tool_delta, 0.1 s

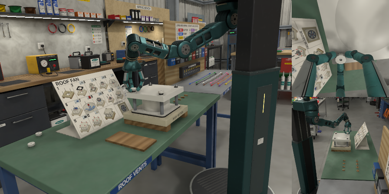R -79 243 1106, 0 100 0, 32 0 -95, 29, tips 0 -22 152, 20 12 152, -20 12 152. Base. Camera 1233, -2 26 97, 100 6 0

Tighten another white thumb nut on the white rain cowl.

R500500500500500450505t500497500i502501499m498502500 B500500500
